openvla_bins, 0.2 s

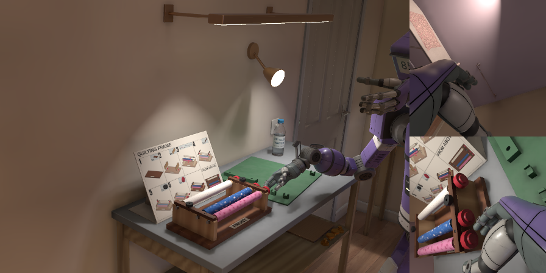R 274 188 1755, -46 36 -81, -66 47 58, 55, tips 15 12 125, 23 82 126, 6 82 126, -10 40 66. L 413 -121 1154, -98 -10 17, 20 -54 82, 96, tips 15 12 123, 21 -106 124, 4 -106 125, -13 -107 122. Base. Camera 805, 4 -95 -30

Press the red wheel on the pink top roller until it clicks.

135 120 126 155 101 141 147 128 128 128 128 128 128 128 128 128 128 128 128 128 128 128 128 128 128 255 128 128 128 128 128 128 128 128 128 128 128 128 128 128 128
